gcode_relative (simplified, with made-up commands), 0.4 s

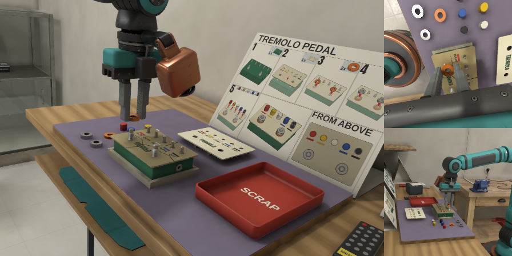R 594 196 108, 0 -1 -100, 99 15 0, 25. Camera 354 -377 312, 52 78 -34, 85 -52 11

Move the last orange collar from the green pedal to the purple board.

G91 G1 X-2.7 Y46.7 Z-51.2 A0.0 B0.0 C0.0 S0.0
